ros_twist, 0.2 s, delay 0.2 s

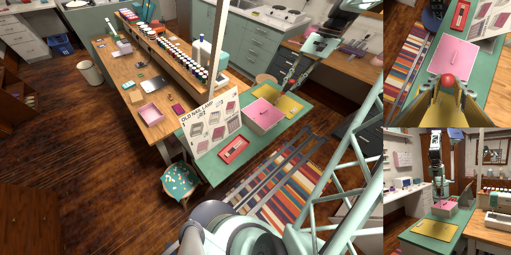R 875 55 1075, -23 4 -97, 20 98 -1, 32. Base. Camera 41 245 1565, 48 27 -84, 50 -87 0

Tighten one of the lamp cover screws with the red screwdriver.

twist: {linear: {x: 0.001, y: 0.000, z: -0.019}, angular: {x: 0.00, y: 0.00, z: 0.00}}
gripper: {position: 0.000}
cmd_vel: {linear: {x: 0.000, y: 0.000}, angular: {z: 0.00}}
